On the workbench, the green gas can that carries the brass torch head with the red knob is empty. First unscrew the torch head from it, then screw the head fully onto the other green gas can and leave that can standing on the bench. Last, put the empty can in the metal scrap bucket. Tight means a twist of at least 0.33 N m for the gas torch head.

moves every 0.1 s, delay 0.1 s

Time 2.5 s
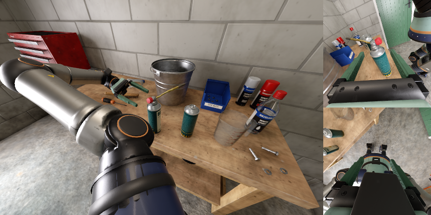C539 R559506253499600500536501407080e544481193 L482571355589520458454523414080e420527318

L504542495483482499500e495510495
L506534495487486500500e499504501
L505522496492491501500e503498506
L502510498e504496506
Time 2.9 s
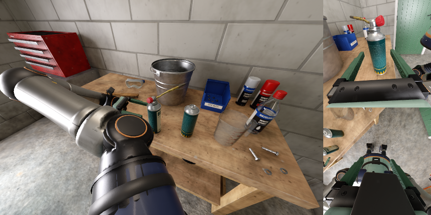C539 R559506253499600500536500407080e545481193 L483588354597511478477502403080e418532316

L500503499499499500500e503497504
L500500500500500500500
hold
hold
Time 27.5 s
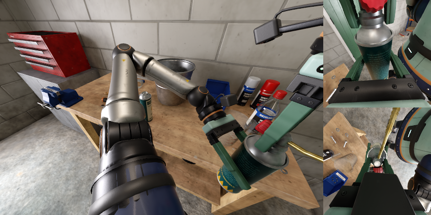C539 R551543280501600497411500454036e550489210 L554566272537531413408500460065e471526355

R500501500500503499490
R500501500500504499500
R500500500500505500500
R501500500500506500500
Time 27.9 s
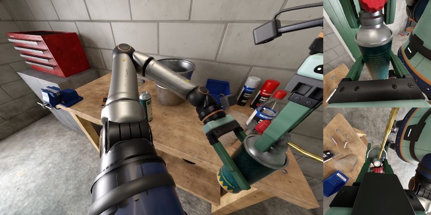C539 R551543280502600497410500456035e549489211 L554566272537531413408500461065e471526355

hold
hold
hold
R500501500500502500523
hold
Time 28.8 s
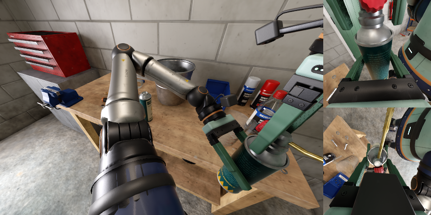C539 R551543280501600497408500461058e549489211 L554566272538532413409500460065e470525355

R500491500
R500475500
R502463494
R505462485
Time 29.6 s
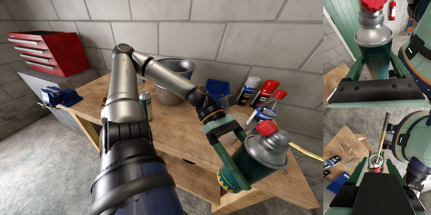C539 R556524266501600498408500461058e550485202 L554566272539532413409500459065e470525355

R516491459e508495461 L507503534500489500500e477507496
R512494470 L507504539500486500500e474500492
R508495479 L507504540500484500500e474494489
R504497487 L504504544500481500500e473490484
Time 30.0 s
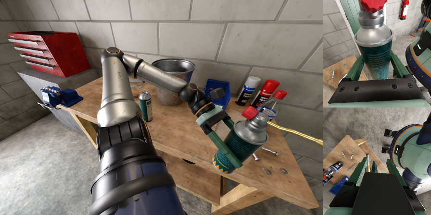C539 R563521250501600498408500461058e553483185 L557568287553531421417500444065e461528353

L501506551500477500500e469486479
L497507553500475500500
L494509554500474500500
R500500500 L489511554501473500500
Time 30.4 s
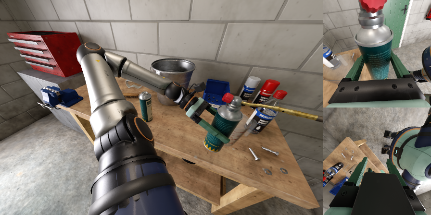C539 R563520248501600497408500461058e554482182 L558571308577531444441500419065e448523345

L485514552501473500500
L482518550500474500500
L479521549500474500500
L478526544500476500500
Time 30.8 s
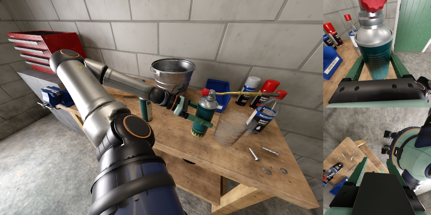C539 R563520248501600497408500461058e554483182 L551578331593531479478500403065e434526336

L480531534500479500500
L486531523500485501500
L493526511500491501500
L498520503
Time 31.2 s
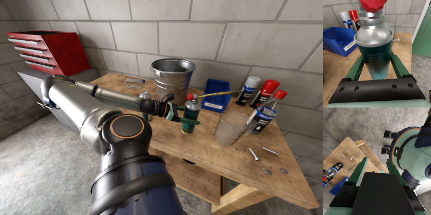C539 R563520248501600497408500461058e554483182 L544591344595532504505500400065e423542329

L500515500500499500500
L500510499
hold
hold
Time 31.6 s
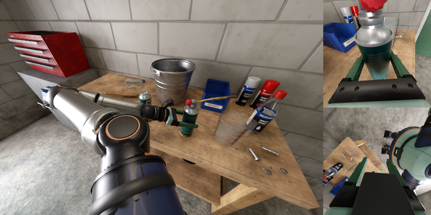C539 R563520248501600497408500461058e554483182 L544596345595531506507500400065e422550328

hold
L500499500500500500500
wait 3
L500500500500500500515
hold
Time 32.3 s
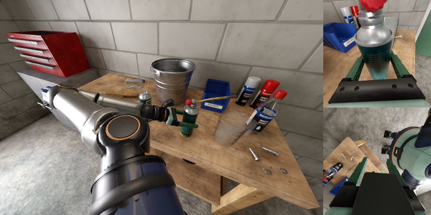C539 R563520248501600497408500461058e554483182 L544596345595531506507500400066e422550328

hold
hold
L498500500
L486500499
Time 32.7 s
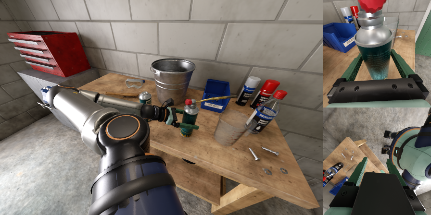C539 R563520248501600497408500461058e554483182 L544596345595531506507500400080e422550328

L472499497
L465491498501502502500
L465481501502506505500
L473471507504512509500e514431487
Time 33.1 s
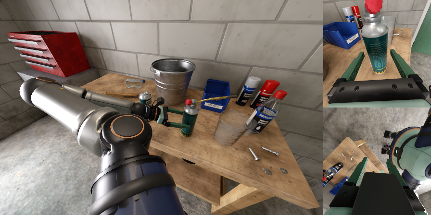C539 R563520248501600497408500461058e554483183 L532593344594533505505501400080e419540320

L481464513505516512500e525433494
L482464517506519515500e530443497
L477467520507520515500e530456500
L471472522507520515500e526470504
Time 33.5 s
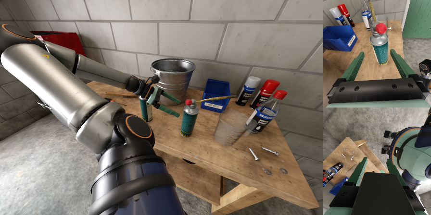C539 R563520248501600497408500461058e554482183 L522579350585551486479508403080e428512316

L468477524507521515500e517487509
L465482524507521515500e506505515
L462485524507520515500e500514518
L458488525507520516500e505510520
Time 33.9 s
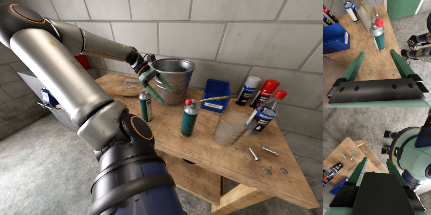C539 R563520248501600497408500461058e554483182 L508569361564571469448510415080e435505319

L456492525506519515500e513503521
L454497526506519515500
L454503525506518513500
L462509518504514510500
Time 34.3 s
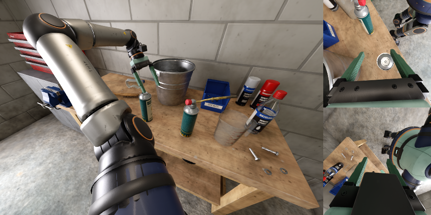C539 R563521248501600497408500461058e554483182 L489566372536586463425504434080e439507328

L474513510502508506500
L486511505
L495506502501501500500
hold
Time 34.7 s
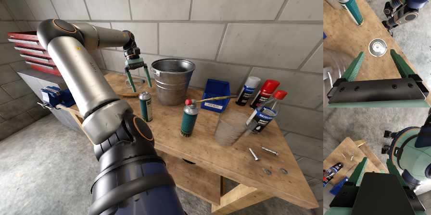C539 R563521248501600497408500461058e554483182 L479570377526589462418500442080e441510332

hold
L501512496
L503524492
L506530490
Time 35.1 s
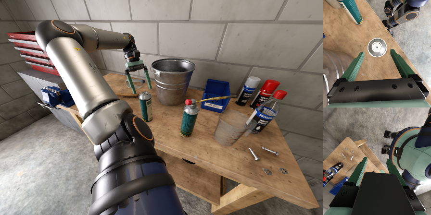C539 R563521248501600497408500461058e554483182 L479574376526589463418500442080e440510331

L507529489e498501499
L507526490
L506519492
L504511495
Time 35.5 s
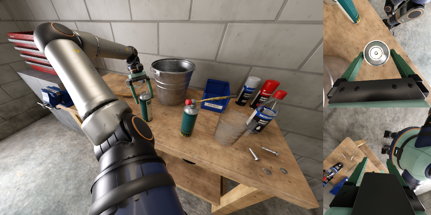C539 R563521248501600497408500461058e554483182 L482586371526589463418500442080e439511331

hold
hold
hold
L500500500500500500460
L500500500500500500460
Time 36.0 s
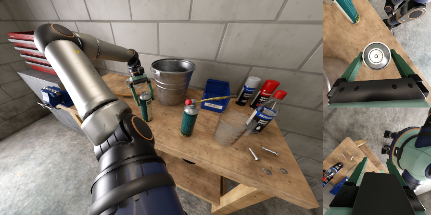C539 R563521248501600497408500461058e554483182 L483587370526589463418500442080e439512331

L500500500500500500460
L500500500500500500460
L500500500500500500490
L500500500500500500490
L499491500500499500490
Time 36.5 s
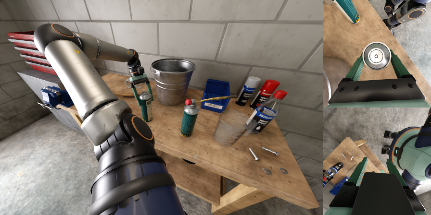C539 R563521248501600497408500461058e554483182 L483587370526589463418500442065e439512331

L499475499500497500500
L499458498500492500500
L499446497500486500500
L499442498500481500500e488494477
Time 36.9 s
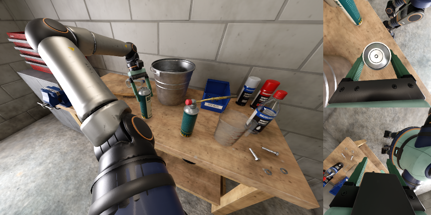C539 R563520248501600497408500461058e554483182 L483578370528589464422500438065e438508327

L500442501500478500500e482507483
L501442506500476500500e485511492
L503443511500475500500e494506499
L507444516500474499500e503499504
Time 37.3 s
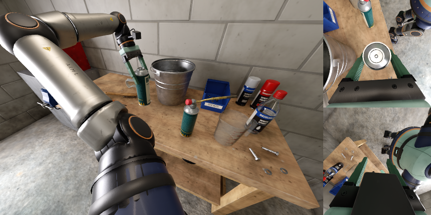C539 R563520248501600497408500461058e554483182 L483552371537589475445500416065e433508320

L511446521500473499500e514489506
L514451527500473500500e522485511
L518455533500473500500e531482514
L522461539500472499500
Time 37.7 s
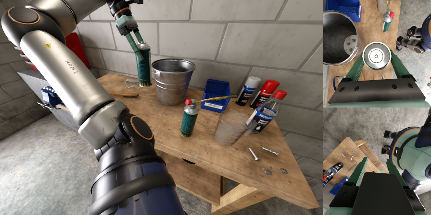C539 R563521248501600497408500461058e554483182 L487529380544589492482500402065e438505323

L527469544501471499500
L530478547501472500500
L532488549501472500500
L532500549501473500500
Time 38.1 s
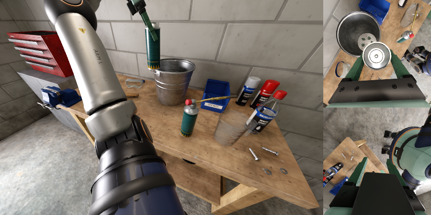C539 R563520248501600497408500461058e554483182 L498515398544589510524499403065e458497331

L532509548501473500500
L528515540501476500500
L522517530501481500500
L513512519501488499500
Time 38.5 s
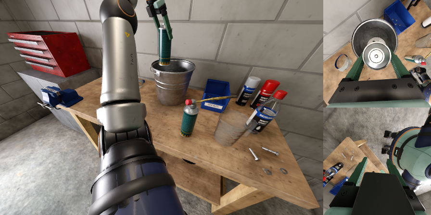C539 R563521248501600497408500461058e554482182 L512519417536590526559500419065e478500340

L505505508
L501501502500499500500
hold
hold
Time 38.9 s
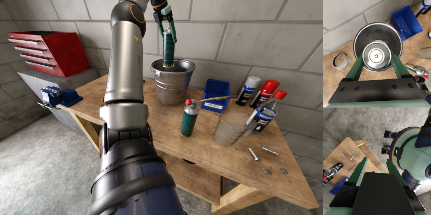C539 R563520248501600497408500461058e554483182 L516523422534589530567500426065e482502342

hold
hold
hold
L506510507500494500500
L512522515501487500500
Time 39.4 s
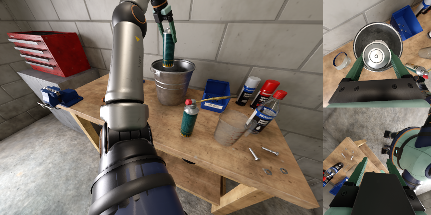C539 R563521248501600497408500461058e554483182 L516523422534589530567500426065e482502342

L514533517501484500500
L513539516500483500500
L509543511500483500500
L505546507500485500500
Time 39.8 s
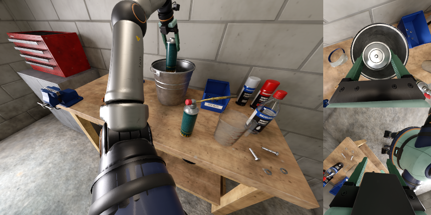C539 R563521248501600497408500461058e554483182 L521536429526589537582500443065e482501342

L502546503500490500500e499497497
L500547501500496500500e499500500
L500546500
L500546499
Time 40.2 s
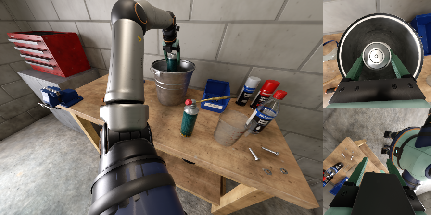C539 R563521248501600497408500461058e554483182 L522557431520589541590500456065e482501341

L500545499
L500543499
L500534500
L500525500
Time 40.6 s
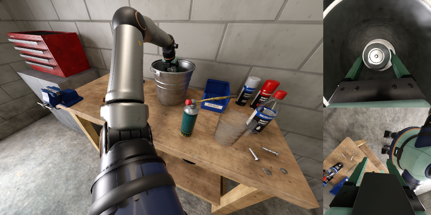C539 R563521248501600497408500461058e554483182 L522577431520589541590500456065e481504344

L500517499
L500512499
L500506500
hold
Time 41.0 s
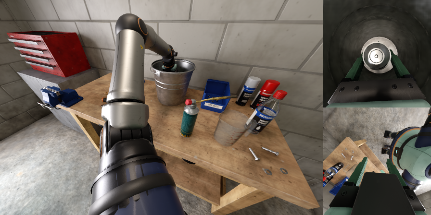C539 R563521248501600497408500461058e554483182 L522586431520589541590500456065e481507346

hold
L500501500500500500515
hold
hold
